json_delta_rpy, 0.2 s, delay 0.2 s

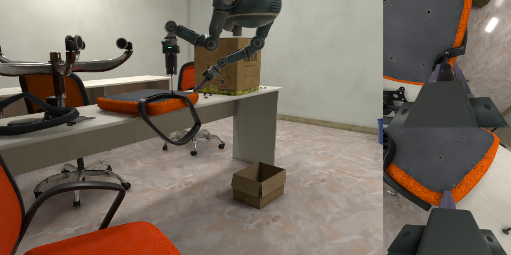R 304 131 832, 46 53 -71, 76 -65 0, 0. L 241 354 956, 0 1 -100, -82 -57 0, 30. Camera -1031 1351 1075, 72 -64 -25, -67 -74 -1

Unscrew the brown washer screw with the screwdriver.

{"left": {"position": {"x": -0.1, "y": -0.5, "z": -2.1}, "rotation": {"roll": -0.2, "pitch": 0.1, "yaw": -3.4}, "grip": 0.00}}
